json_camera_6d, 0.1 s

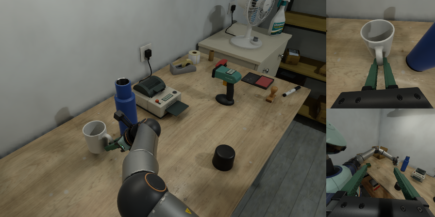R 502 10 384, -98 18 7, -7 -65 75, 80. L -189 134 806, -66 32 69, 45 -56 69, 14. Camera 672, 0 -78 -63
{"right": {"position": [0.502, 0.010, 0.384], "rotation": [-0.179, -0.735, -0.654, -0.067, -0.654, 0.753], "gripper": 0.080}, "left": {"position": [-0.189, 0.134, 0.806], "rotation": [-0.606, -0.762, -0.226, 0.450, -0.564, 0.692], "gripper": 0.014}}

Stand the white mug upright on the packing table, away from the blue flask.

{"right": {"position": [0.503, 0.010, 0.384], "rotation": [-0.178, -0.735, -0.654, -0.067, -0.654, 0.753], "gripper": 0.080}, "left": {"position": [-0.189, 0.148, 0.817], "rotation": [-0.602, -0.765, -0.229, 0.451, -0.563, 0.693], "gripper": 0.000}}
